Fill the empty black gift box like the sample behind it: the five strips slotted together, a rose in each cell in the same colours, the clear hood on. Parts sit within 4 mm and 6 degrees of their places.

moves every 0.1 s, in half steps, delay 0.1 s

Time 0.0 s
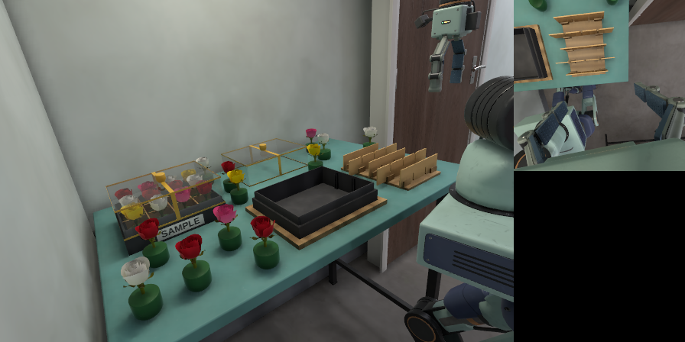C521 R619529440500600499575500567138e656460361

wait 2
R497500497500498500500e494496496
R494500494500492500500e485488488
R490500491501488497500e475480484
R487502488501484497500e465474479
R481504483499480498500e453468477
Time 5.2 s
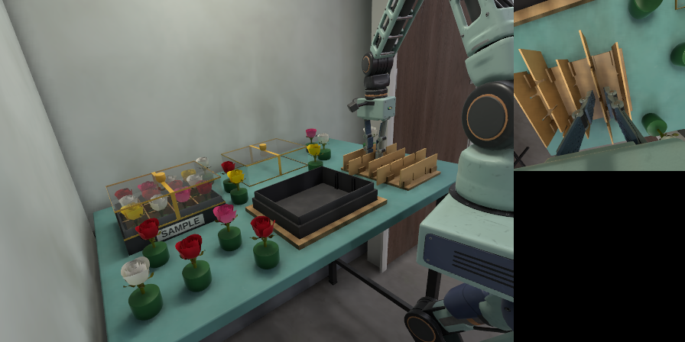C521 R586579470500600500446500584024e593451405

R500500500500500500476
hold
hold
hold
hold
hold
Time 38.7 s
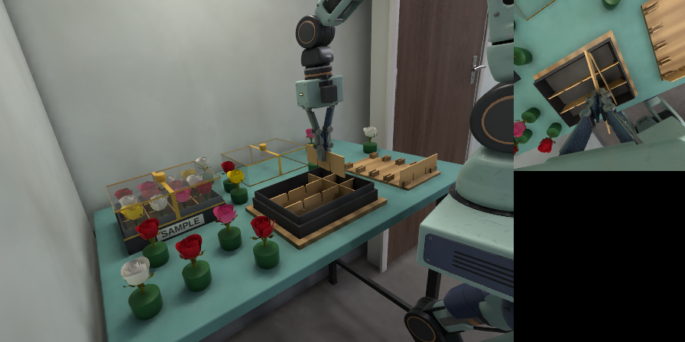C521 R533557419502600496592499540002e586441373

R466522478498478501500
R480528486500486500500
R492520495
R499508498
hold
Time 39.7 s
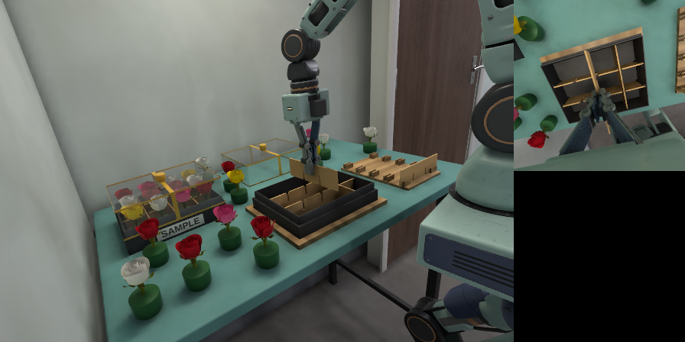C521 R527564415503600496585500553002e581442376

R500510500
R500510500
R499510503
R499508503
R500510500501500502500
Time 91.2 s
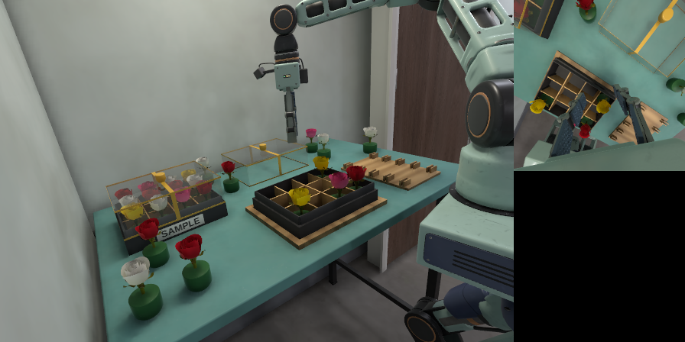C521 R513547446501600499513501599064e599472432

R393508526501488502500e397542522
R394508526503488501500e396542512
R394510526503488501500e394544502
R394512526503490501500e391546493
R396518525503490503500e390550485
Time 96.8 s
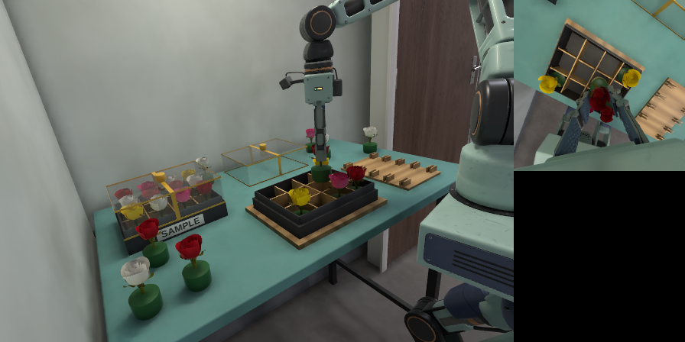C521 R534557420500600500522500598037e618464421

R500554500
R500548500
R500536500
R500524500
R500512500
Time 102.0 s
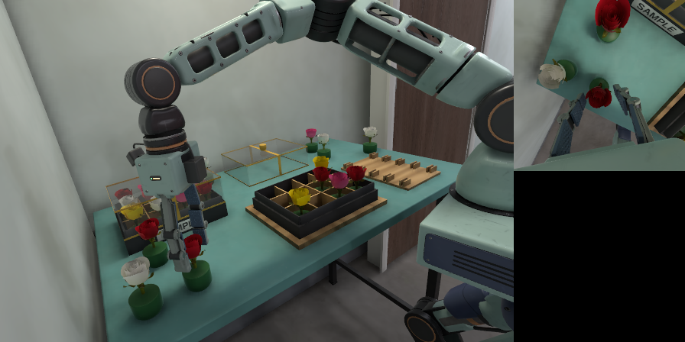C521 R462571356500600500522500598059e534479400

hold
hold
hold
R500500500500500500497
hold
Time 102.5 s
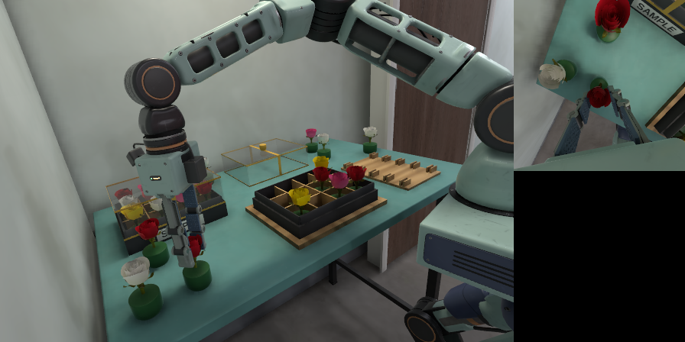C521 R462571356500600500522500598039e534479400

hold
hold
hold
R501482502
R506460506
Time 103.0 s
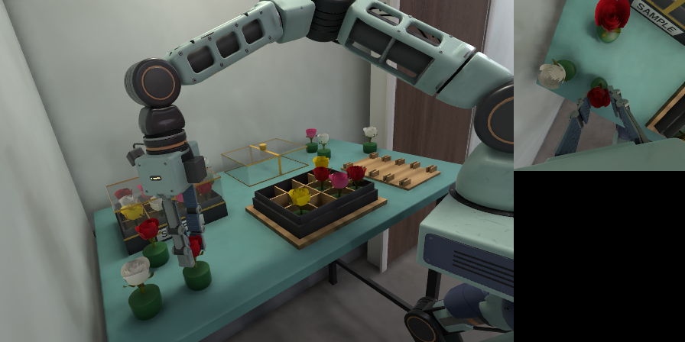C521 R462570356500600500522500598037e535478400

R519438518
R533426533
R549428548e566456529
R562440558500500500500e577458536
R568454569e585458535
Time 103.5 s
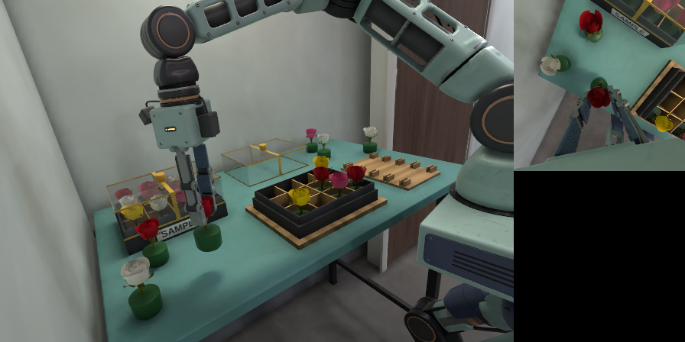C521 R472553366499600500522500598037e550467405

R572464570e588460530
R573470571e591466527
R576472574e594470523
R576474574e592476518
R576474574e593480515
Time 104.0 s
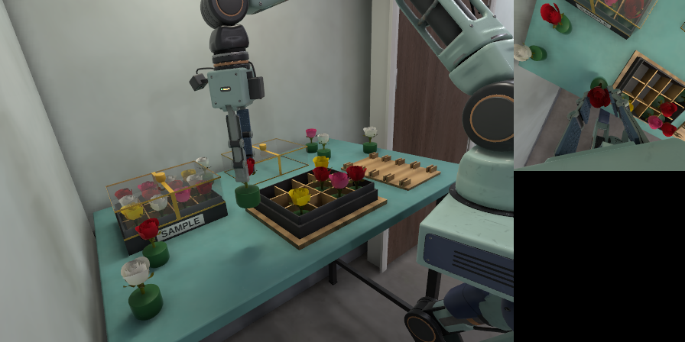C521 R493544385499600500522500598037e575458412

R576476574e591486511
R574480573502500499500e589492510
R576488574e588500515
R574500573
R564524564
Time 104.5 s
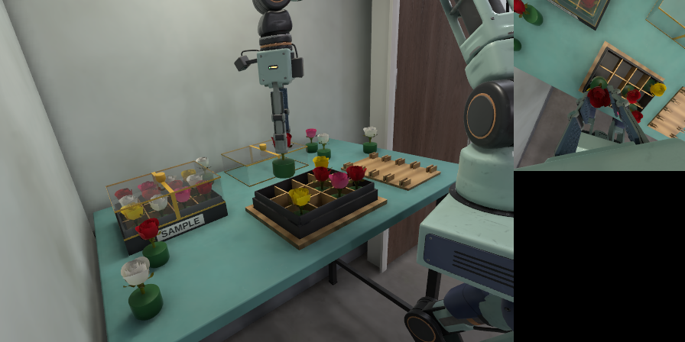C521 R513541404499600500522500598037e600457415

R549544548
R529550528
R511542513
R503526503
R500508500
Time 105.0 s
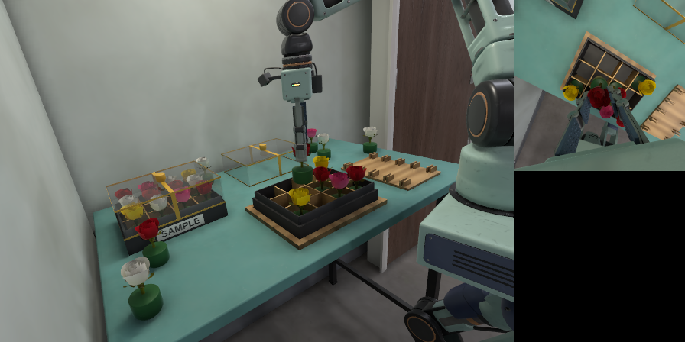C521 R521551412500600500522500598037e606459418

hold
hold
R503520501e500508511
R503540501
R503552501
R500556500
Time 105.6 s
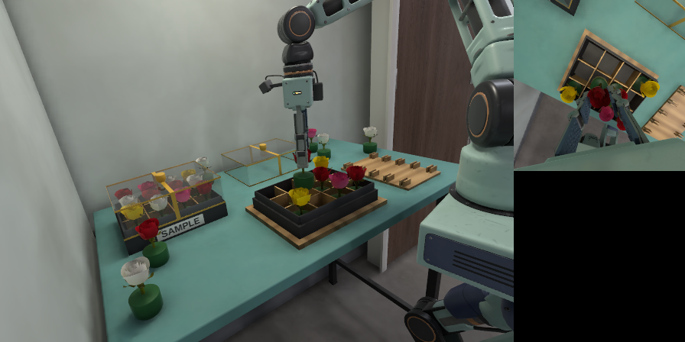C521 R521557412500600500522500598037e604461420

R499554498
R500548500
R500536500e490512514
R502526499
R500514500
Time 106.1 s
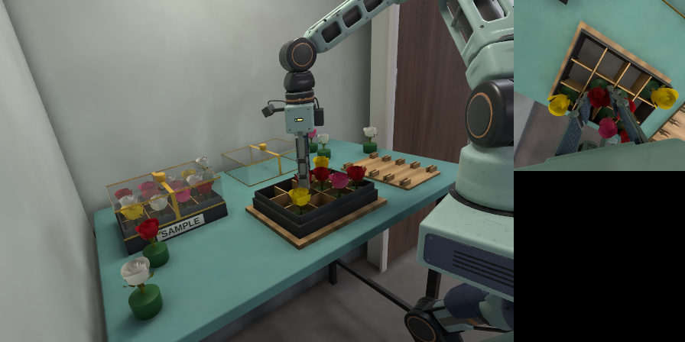C521 R521570412500600500522500598037e600463423

R500502500500500500527
R500500500
hold
hold
hold
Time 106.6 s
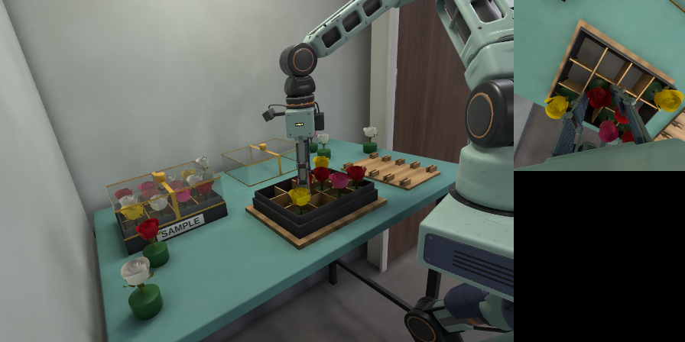C521 R521571412500600500522500598064e600464423

hold
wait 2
R500480500
R500456500
R501430504
R503414509e534486481
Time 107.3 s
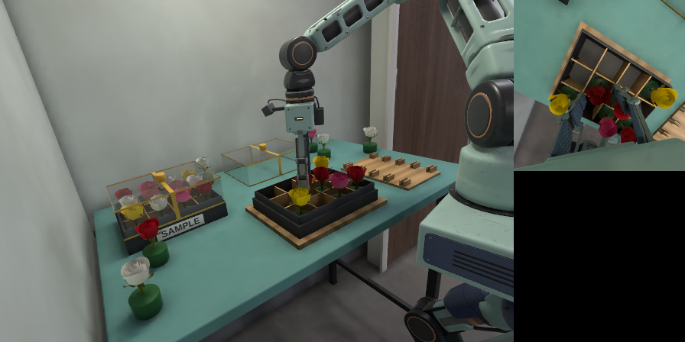C521 R521564412500600500522500598064e603461420

R511418536e540498492
R521436565e541506502
R527466586e538514512
R529486598500500500500e532522518
R532498605e529526521
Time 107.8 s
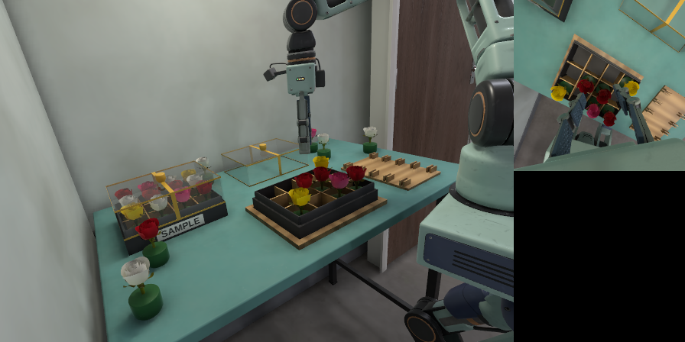C521 R526548427500600500522500598064e614463421

R533504601e523526522
R533506601e518526521
R533504601e515526522
R533504601e512526521
R533504603e508528523
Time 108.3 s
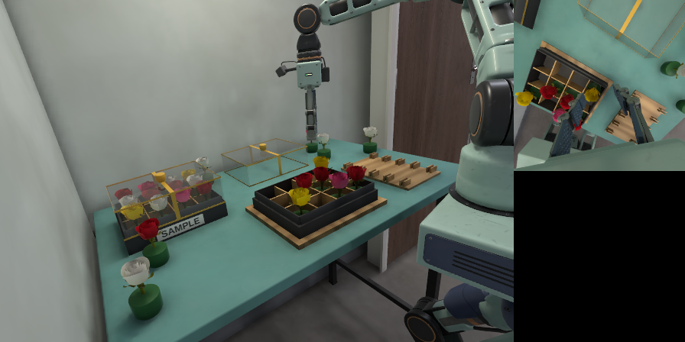C521 R535548454500600499522501598064e619471427

R533504601e504528522
R532504599e498528524
R530504600e494532525
R530504600e488532526
R533506601e484532525
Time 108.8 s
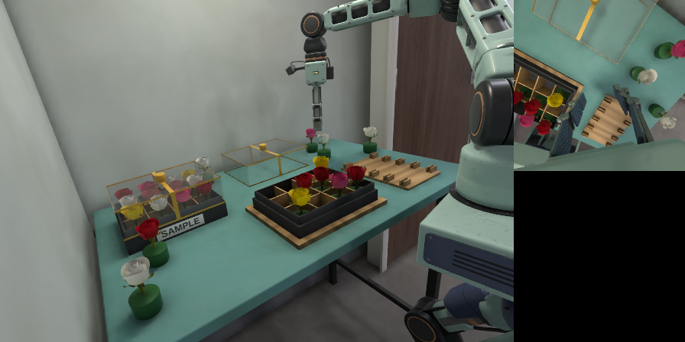C521 R545549481500600499522501598064e618480435

R532506599e479532525
R531512597e475536526
R525520587e471538525
R517530558e483530517
R506532528504502499500e497520510
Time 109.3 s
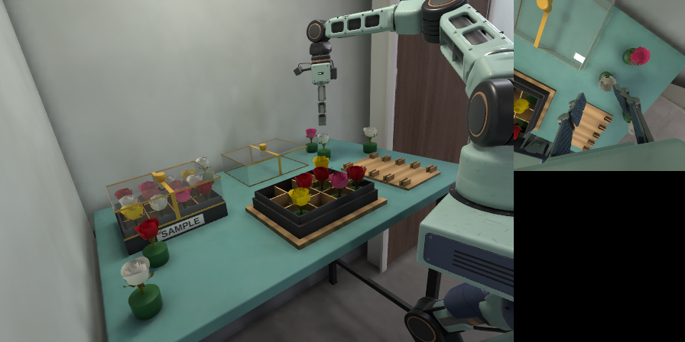C521 R553553506500600498522502598064e611490442

R502520510
R499506503
hold
hold
hold
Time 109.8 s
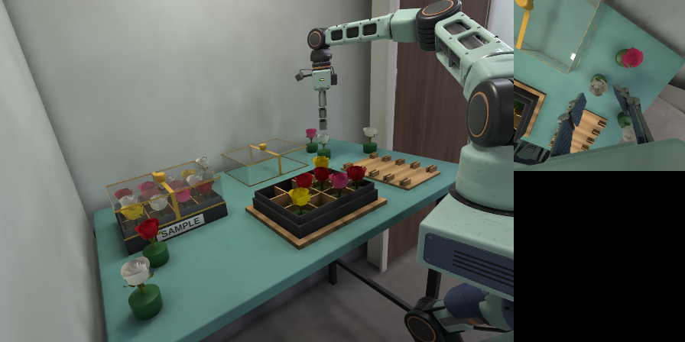C521 R554556508500600500523500597064e612491443

R499520496
R500540494
R501554496
R502554499
R500548500
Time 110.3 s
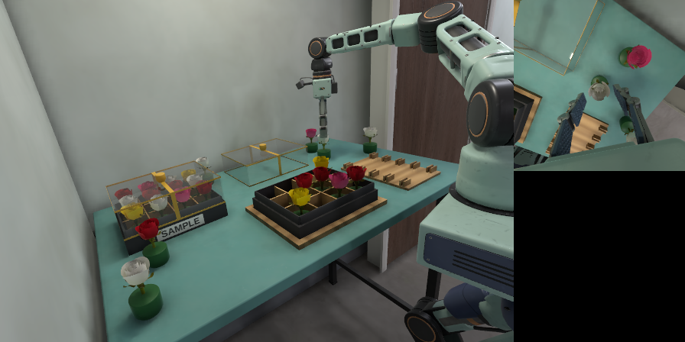C521 R554566507501600500523500597064e614494444

R500532500
R499516498
R500506500
hold
R500500500500500500473
hold
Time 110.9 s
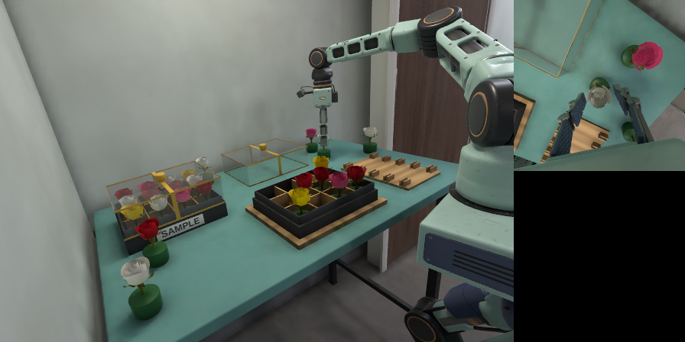C521 R554571507500600500523500597064e614496444

hold
hold
hold
hold
hold
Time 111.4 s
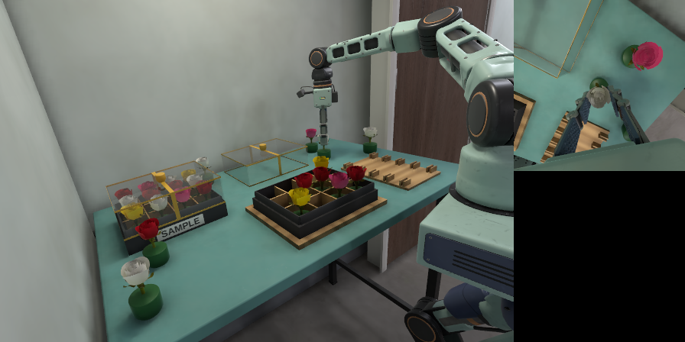C521 R554571507500600500523500597039e614496444

hold
R499480498e502500499
R497460492
R491436476
R484422457
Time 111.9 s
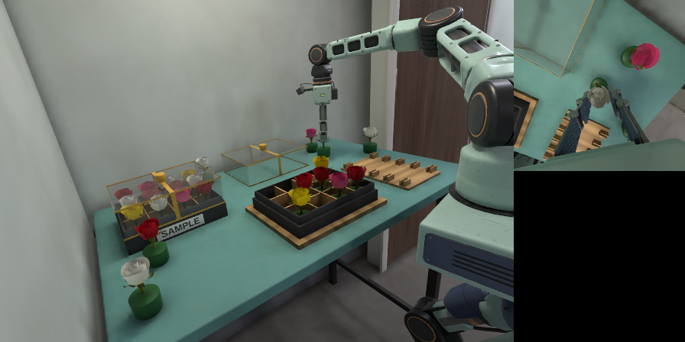C521 R553565506500600500523500597038e614492442

R477424438
R472436423e512452470
R468448412e515458471
R466456406498500501500e512458470
R464462402e507458468
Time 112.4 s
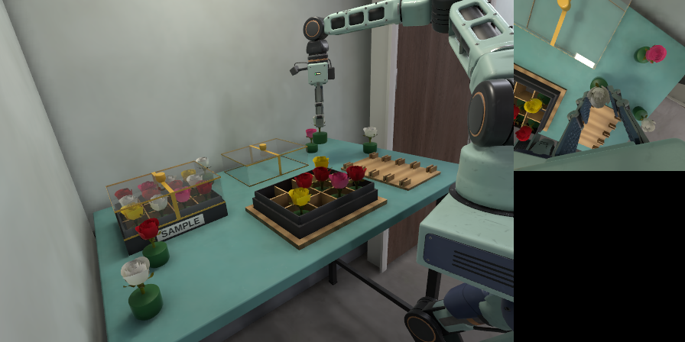C521 R546548486500600501523499597038e617478434

R464466402e503460467
R464464400e499462468
R464464402e495464470
R464466402e491464469
R464466400e489466470
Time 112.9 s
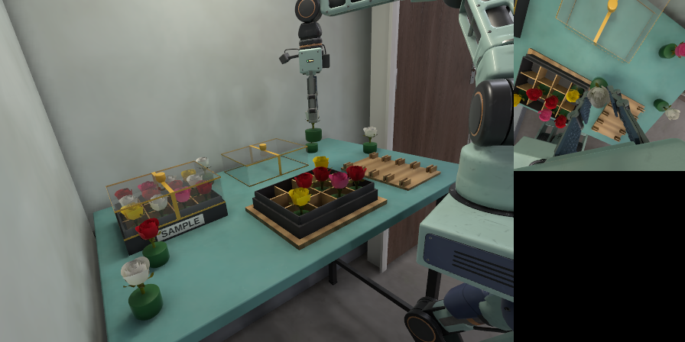C521 R536538460500600501523499597038e617467425

R464470400e485468471
R464478402e484472474
R470502417
R477528438
R486558467
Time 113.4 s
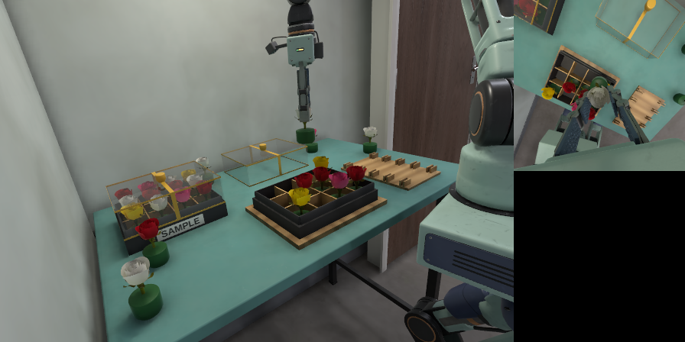C521 R527535435500600501523499597038e613461418

R494576489
R499572498e498520524
R500554500
R500526500
hold
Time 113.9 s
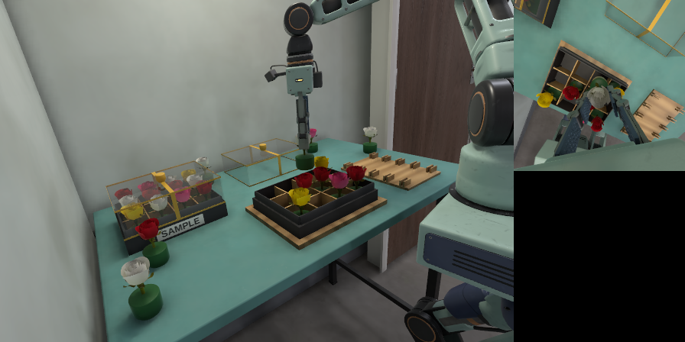C521 R526551433500600500523500597038e611464423

hold
hold
R501520497
R503540497
R501552497
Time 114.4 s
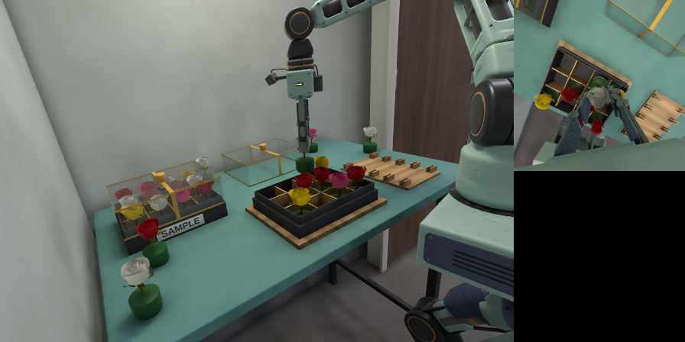C521 R526554432500600500523500597038e611465423

R502554499
R500552500e492520520
R500548500
R500536500
R499524498
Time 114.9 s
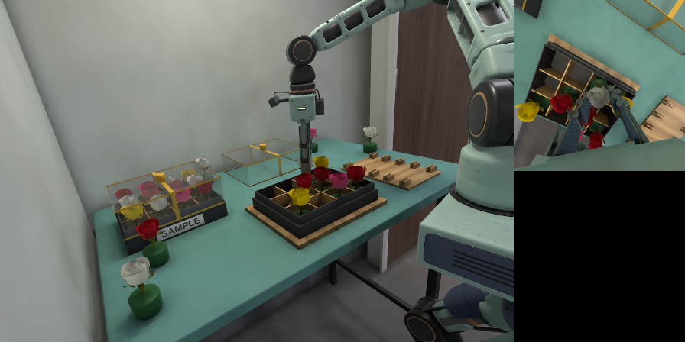C521 R526568432500600500523500597038e608469428

R500512500
R500504500500500500527
hold
hold
hold
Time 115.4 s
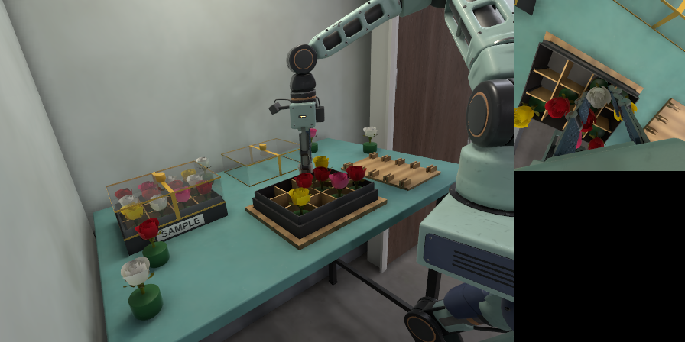C521 R526571432500600500523500597053e608469428

hold
hold
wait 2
R500480500
R500458500
R499430498e515482482
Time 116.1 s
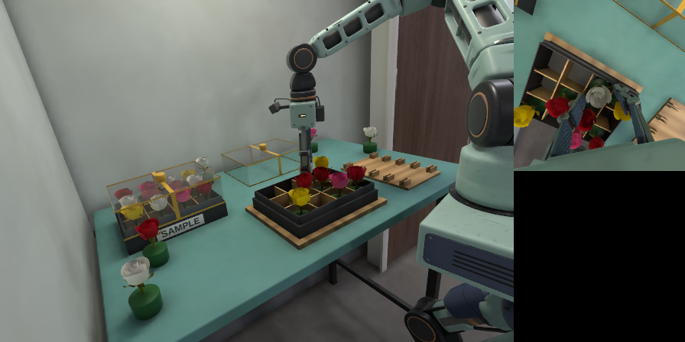C521 R526568432500600500523500597065e609467426

R495414493e513480478
R478418474
R456436450
R439462433
R435484426e435490492
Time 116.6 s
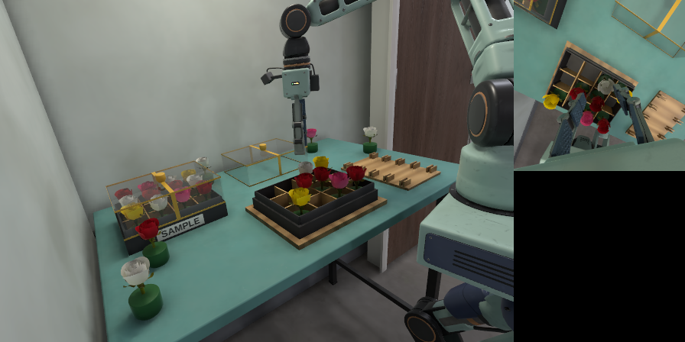C521 R519548425500600500523500597065e604461420

R431496421498498501500
R431502421
R431502421
R431502421500500500500e421504488
R433502422e421510488
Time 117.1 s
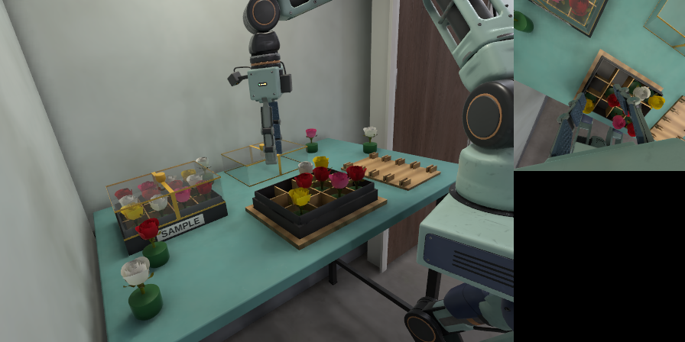C521 R500548404500600500522500598065e583460417

R431504423498500501500e422512484
R431504421e422512477
R431502421e421516476
R434502424e424520472
R434504424e422522467
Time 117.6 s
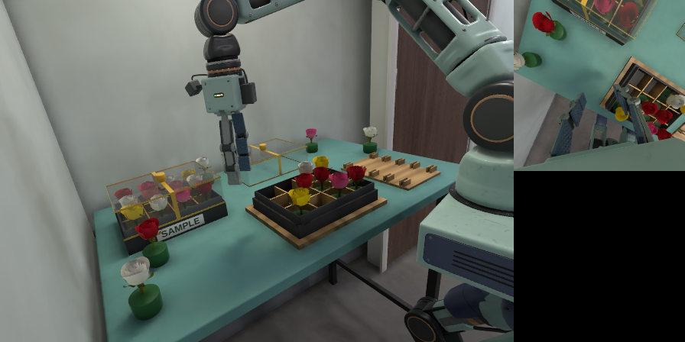C521 R481548383501600500522500598065e560465411

R433504422e422524462
R431502421e422528456
R432502425e427532452
R434502424e427534446
R433504420500500500500e429538439
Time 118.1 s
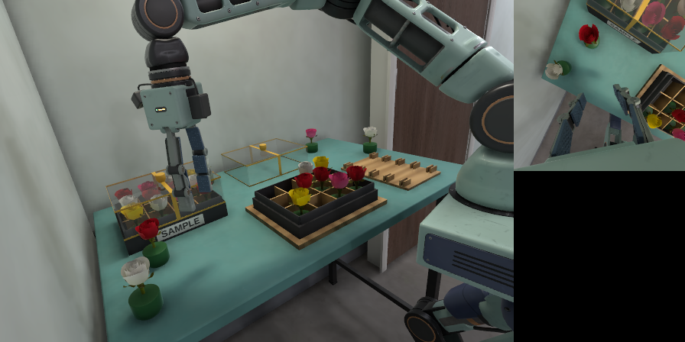C521 R462549362501600500522500598065e539473399

R431506421e430542432
R435512428e439544431
R442520434e448544432
R460530455e467534457
R480532480e484520485
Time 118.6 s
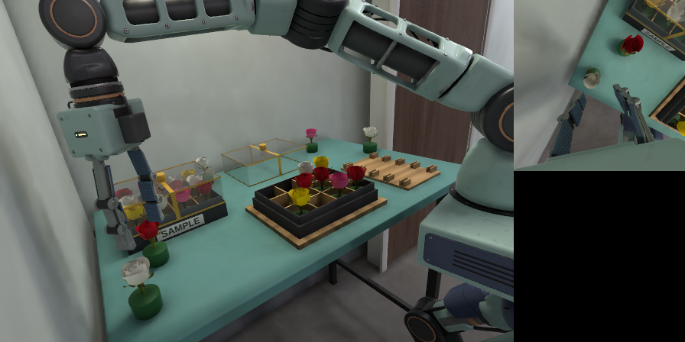C521 R445552342501600500522500598065e522485381

R492520495e496508499
R497506499e501502504
hold
hold
R496518508
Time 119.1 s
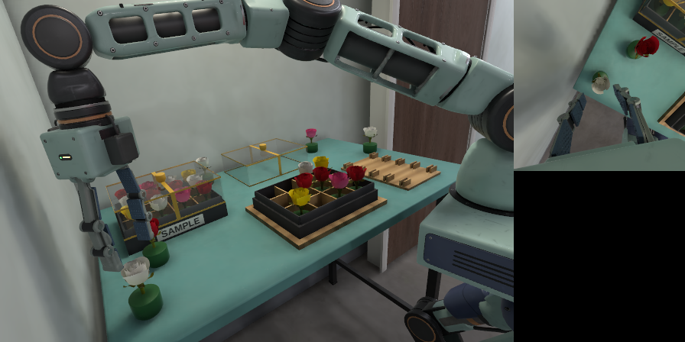C521 R443556341500600500522500598065e522486381

R491540512
R491556510
R495558504
R500550500
R500534500
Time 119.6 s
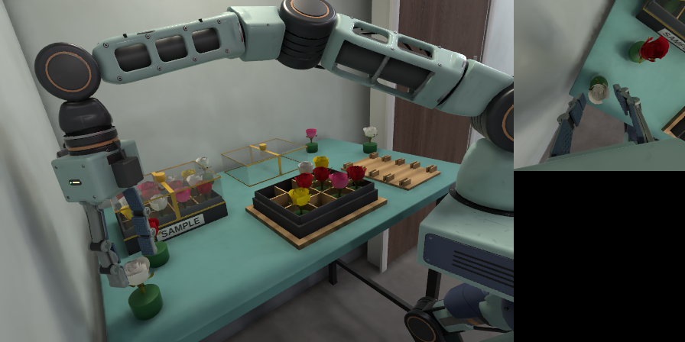C521 R442568343501600500522500598065e520491383

R500516500
R500506500
hold
R500500500500500500473
hold
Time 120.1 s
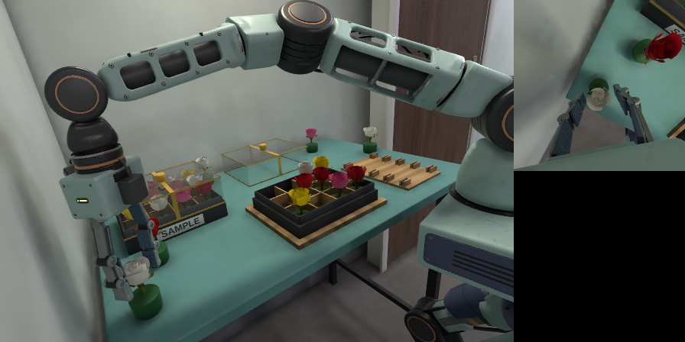C521 R442571343500600500522500598064e519492383

hold
hold
hold
hold
R500500500500500500497
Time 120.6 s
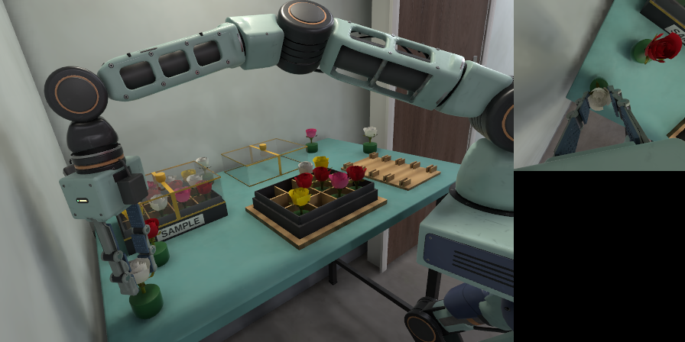C521 R442571343500600500522500598039e519492383

hold
hold
hold
hold
R503482501
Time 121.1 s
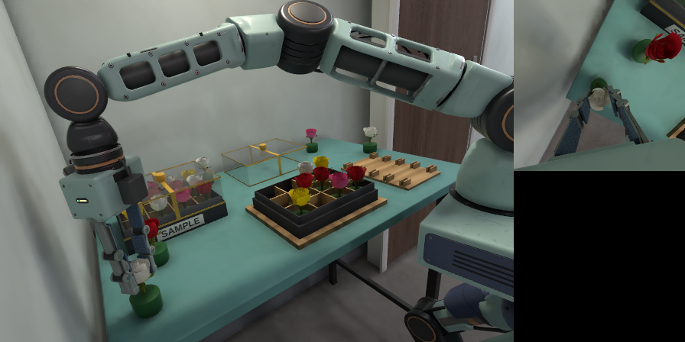C521 R442571343500600500522500598037e519492383

R508460504e509486507
R523438515
R538426529
R557426539
R572438546500500500500
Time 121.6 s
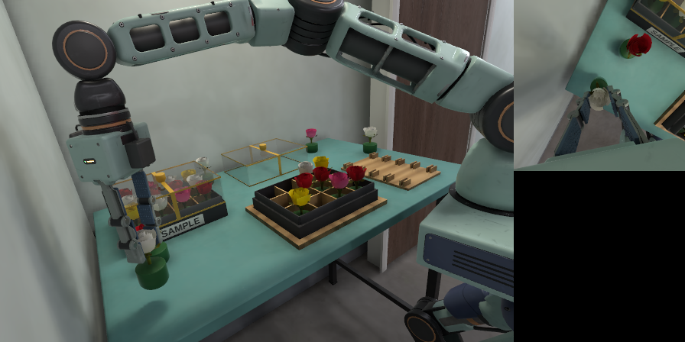C521 R450555348500600500522500598037e528481389

R581452553e575440560
R584462555e579448559
R585470558e584450550
R588470560e590450544
R590472559499500498500e594454536
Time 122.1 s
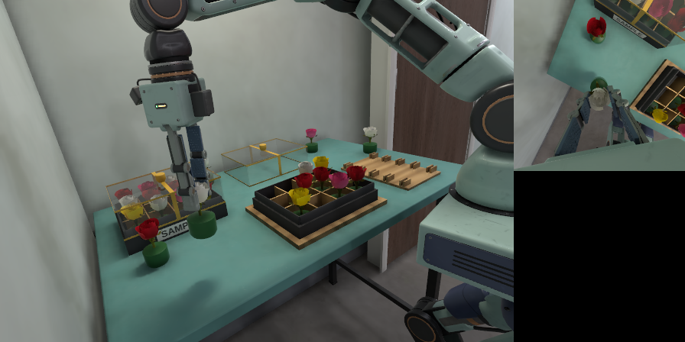C521 R473545363499600500522500597037e551465403

R585472558e595460527
R588472560e599464521
R588472560e600468517
R588472560e603474514
R585472558e601482514
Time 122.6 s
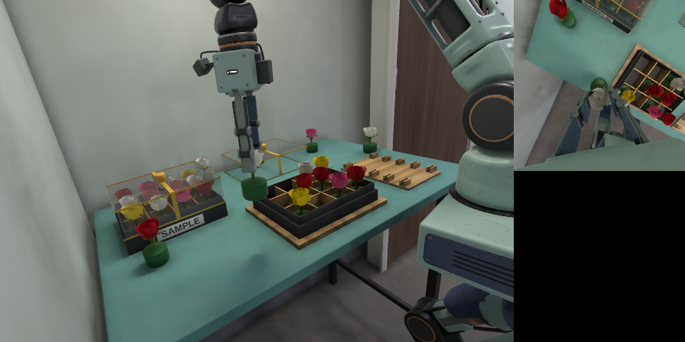C521 R497538378499600500522500597037e579455408

R588472560e602492518
R588472560e600504523
R588476560e599514526
R585484558500500500500e595522527
R572508551e575526526
